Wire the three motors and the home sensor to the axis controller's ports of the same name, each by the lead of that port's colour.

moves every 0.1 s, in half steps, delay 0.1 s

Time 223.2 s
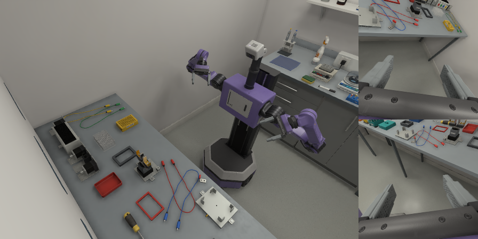C544 R544710554493550414400495505094e539740662 L620712449413550501484469594094e716753461

hold
R500496500 L500498500
R500490500e500490500 L500490500e500490500
R500476500e500478500 L500476500e500476500
R500464500e500464500 L500462500e500462500
R500450500e500450500 L500448500e500450500
R500438500e500438500 L500438500e500438498
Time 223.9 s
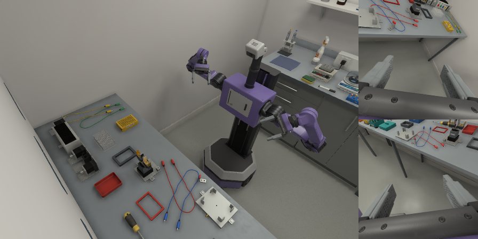C544 R544707554493550414400495505094e539737662 L620709449413550501484469594094e716750461

R500430500e498432498 L500432500e498434496
R500430500e498432498 L500432500e498432496
R500438500e498438498 L500438500e500438498
R500448500e500448500 L500446500e500448500
R500448500e500450500 L500448500e500448500
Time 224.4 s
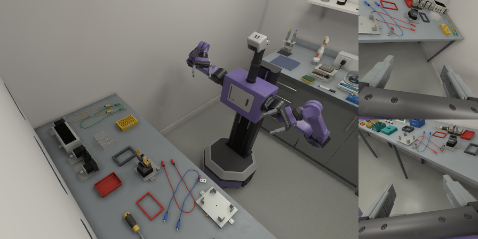C544 R544694554493550414400495505094e539725662 L620697449413550501484469594094e715738460

R500448500e500450500 L500448500e500450500
R500446500e500448500 L500446500e500448500
R500444500e500444500 L500444500e500444500
R500444500e500444500 L500444500e500444500
R500446500e500446500 L500446502e500446500
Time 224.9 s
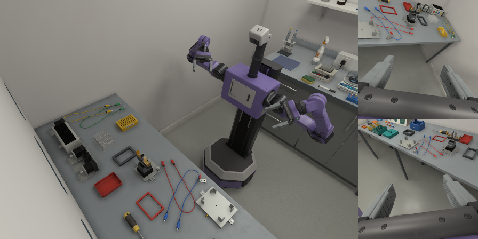C544 R544684554493550414400495505094e539715662 L620687449413550501484469594094e715728460

R500448500e500448500 L500448502e500448500
R500450500e500450500 L500450500e500450500
R500450500e500452500 L500450500e500450500
R500452500e500452500 L500452500e500452500
R500454500e500454500 L500454500e500454502
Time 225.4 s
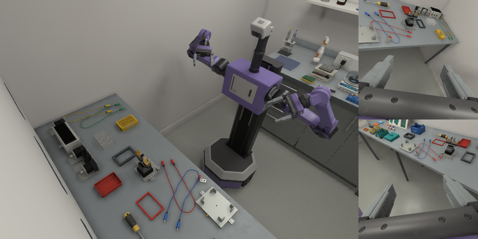C544 R544674554493550414400495505094e539704662 L620677449413550501484469594094e715718460

R500448500e500448500 L500448500e500448502
R500442500e500442500 L500442500e500442500
R500444500e500444500 L500442500e500444500
R500446500e502446502 L500446500e500446502
R500452500e504452504 L500452500e502452504
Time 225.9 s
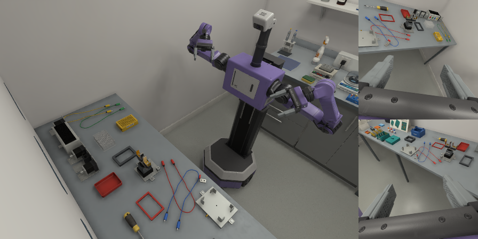C544 R544664554493550414400495505094e539694662 L620667449413550501484469594094e715707460

R500462500e504460504 L500462500e502460506
R500476502 L500476500
hold
hold
hold
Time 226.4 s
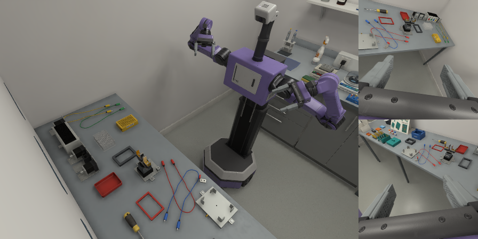C544 R544657554493550414400495505094e539687662 L620660449413550502484469594094e716700461

R498500496500500500466 L498500502504498500466
R484518477502504498500 L487508515528490496500e508486503
R464538455506510498500 L473518532555480491500
R444560430508514495500 L459528543579470485500
R429576416510518495500 L452532550591466483500
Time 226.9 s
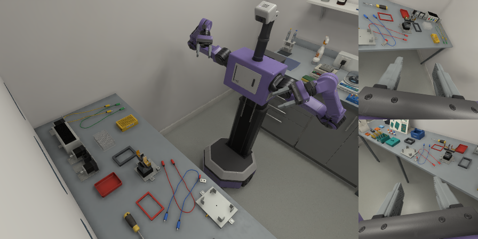C544 R542659552492551414400495507060e539686662 L619661451414551503480459589060e716699461

R422584406509520493500 L452534552593464480500
R420588402510522495500 L452534552593462478500
R420588402510522495500 L454534552592460474500
R420590402510522495500 L454534552592460472500
R420590402510522495500e454444424 L454534552590460471500
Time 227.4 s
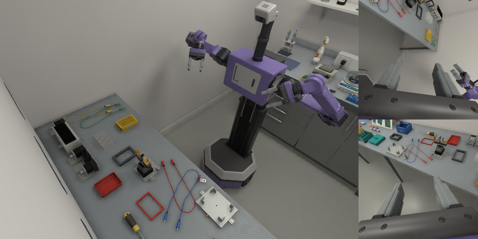C544 R528674534483557420402498519060e534676655 L609667461418556516455422544060e716693460

R418590400510522495500e453446414 L454532552588458469500
R420590400508522495500 L454532552587458465500
R420588400508522497500 L454534552587456463500
R420588400508524497500 L454534552585456459500
R420588402508524497500 L454534552583456457500
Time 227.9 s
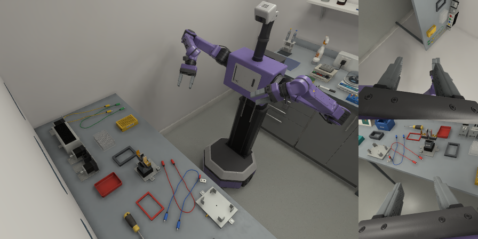C544 R513692515475563427406500533060e525666639 L600674471425559528435427481060e712687456

R424584406506522498500 L454532552581456455500
R431576415506520498500 L454532552580454453500
R451552440 L456532552578454451500
L456532554576454448500
R489510487 L456532554574454446500
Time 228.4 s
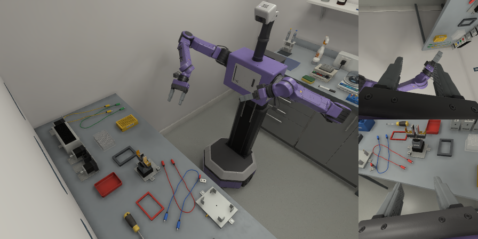C544 R498708497466567434411500546060e519662617 L590681481433562541435478428060e704677451

L456532554572454444500
L456532554570452442500
L454532550569452440500
L454532550567452438500
R500500500 L456532550565452436500
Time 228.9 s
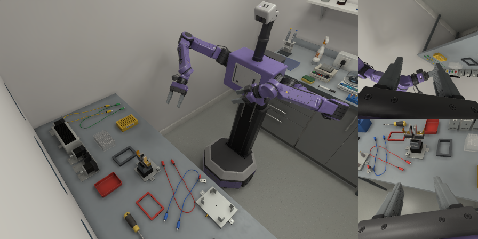C544 R497708497465567434412500547060e519662616 L583687491442563551459532414060e695670448

L456532552563452433500
L456532552561452431500
L456532552558452429500
L456532550554452427500
L456532550552454427500
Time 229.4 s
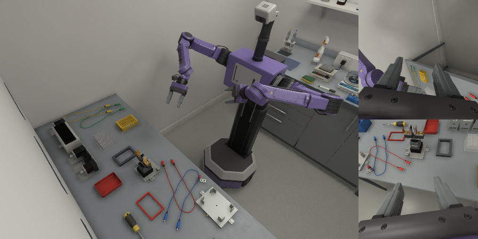C544 R497708497465567434412500547060e519662616 L574693500453563561509573432060e682660447

L456532550550454426500e412462509
L456530550548454424500e411468511
L456530550548454422500
L454530550544454420500
L454530550541454418500
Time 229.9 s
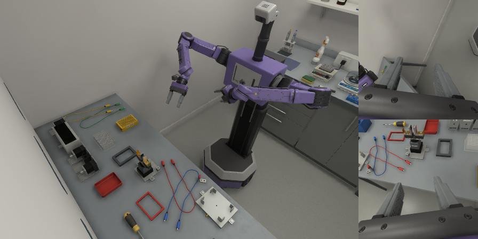C544 R497708497465567434412500547060e519662616 L565699510464562570563571469060e665652449

L456532550539454417500
L456532550537454415500
L456532550533456413500
L458528548529460417500
L469520535521470440500
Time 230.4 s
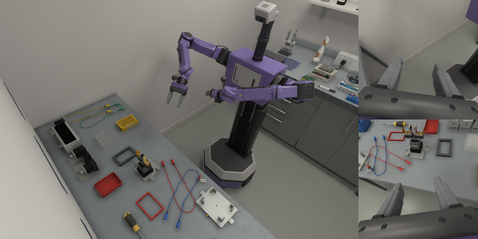C544 R497708497465567434412500547060e519662616 L557705520476559577596528508060e647647455

L482512522513482465500
hold
hold
hold
hold
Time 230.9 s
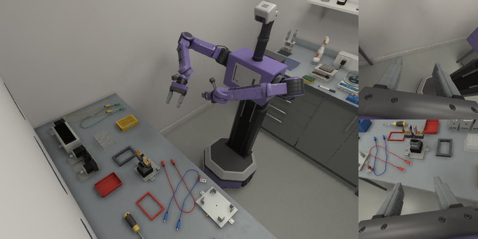C544 R497708497465567434412500547060e519662616 L553708524482557580598500522060e638647459

hold
B505500502
B515500505
B527500510
B538500514
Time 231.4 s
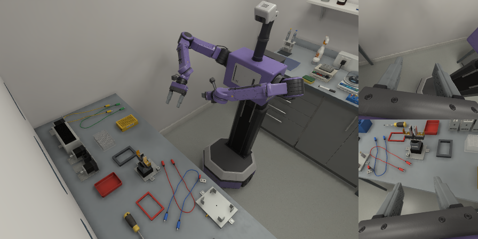C544 R497708495465567434411500546060e517662614 L552707523481557580597500523060e637647457

B547501518
B555501521
R500502496 B562501523
R502500498 L502500498 B567501524
B570502526
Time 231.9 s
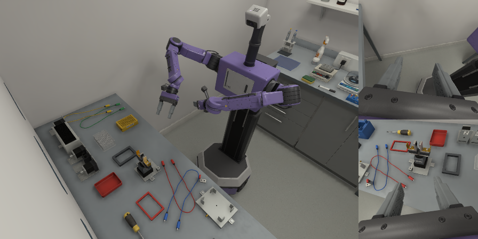C544 R483708469470567432409500540060e496662590 L536708500476557578596500529060e626647441

B571502527
B571502525
B569502524
B565502523
B559501521
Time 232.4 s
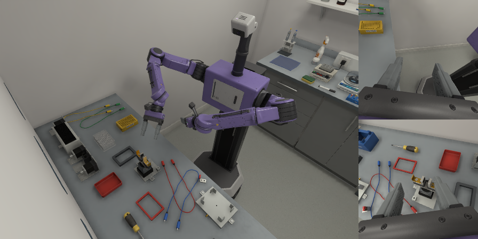C544 R466709430476567430405500532060e469662551 L517708466469557576593500538060e612647415

B551501517
L502498504 B543501515
R502496506 B533501512
B522500507
B510500503
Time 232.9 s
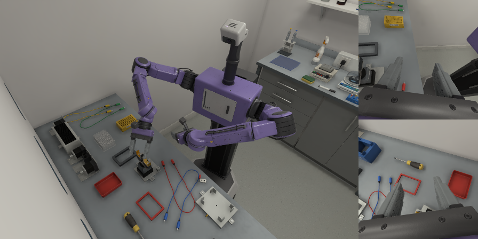C544 R457709402481567428403500526060e452662524 L505708441464557574590500543060e603647397

hold
hold
hold
hold
hold
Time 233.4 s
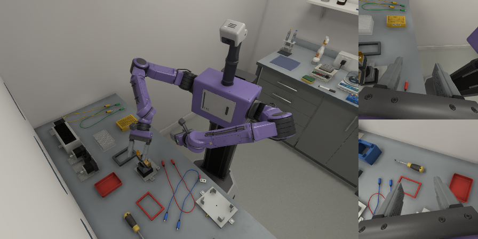C544 R456708401481567428403500525060e450662521 L504708440464557574590500544060e602647395

hold
hold
hold
R508512495 L500528494
R513528489 L499560484
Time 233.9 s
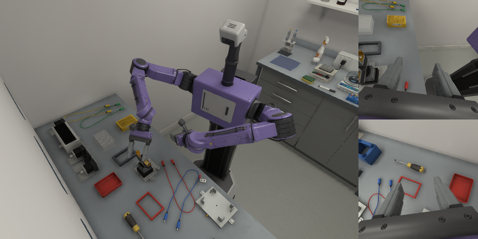C544 R456708400481567428403500525060e450662521 L504708440464557574590500544060e602647395

R519544482 L498596474
R521548482 L497616468
R517536487 L496630470500498500500
L496636474
L495638482
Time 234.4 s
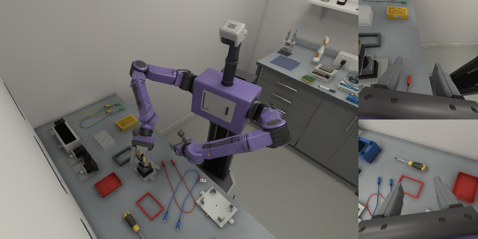C544 R459715397481567428403500525060e450663517 L503724435464557574590500544060e598655392

L495634490
L494622498e469580487
L495602506
L495570506
hold
